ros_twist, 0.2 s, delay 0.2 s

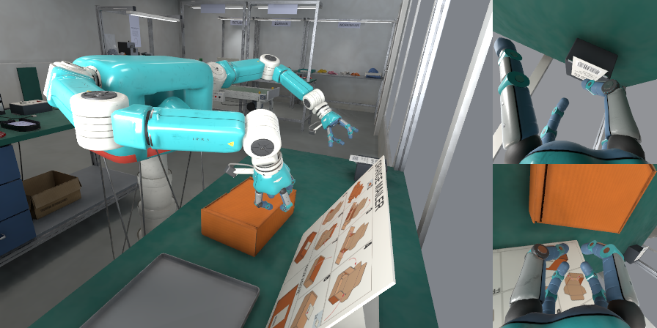R 583 -104 146, -4 50 -86, 41 80 44, 30, tips 0 -22 124, 21 0 123, 0 22 123, -22 0 123. L 550 516 150, 77 -6 -64, -60 28 -75, 32, tips 0 23 123, 94 0 111, 0 -23 123, -93 0 112. Base. Camera 857 -648 475, -52 77 -37, 82 57 5

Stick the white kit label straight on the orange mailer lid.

right_twist: {linear: {x: 0.000, y: 0.000, z: 0.000}, angular: {x: 0.00, y: 0.00, z: 0.00}}
right_gripper: {position: 0.030}
right_thumb: {thumb_x: 0.000, thumb_y: 0.000, thumb_z: 0.000}
right_index: {index_x: 0.000, index_y: 0.000, index_z: 0.000}
right_middle: {middle_x: 0.000, middle_y: 0.000, middle_z: 0.000}
right_ring: {ring_x: 0.000, ring_y: 0.000, ring_z: 0.000}
left_twist: {linear: {x: -0.020, y: -0.002, z: -0.072}, angular: {x: -0.36, y: -0.45, z: 0.31}}
left_gripper: {position: 0.032}
left_thumb: {thumb_x: 0.000, thumb_y: 0.000, thumb_z: 0.000}
left_index: {index_x: 0.000, index_y: 0.000, index_z: 0.000}
left_middle: {middle_x: 0.000, middle_y: 0.000, middle_z: 0.000}
left_ring: {ring_x: -0.005, ring_y: 0.000, ring_z: -0.004}
cmd_vel: {linear: {x: 0.000, y: 0.000}, angular: {z: 0.00}}
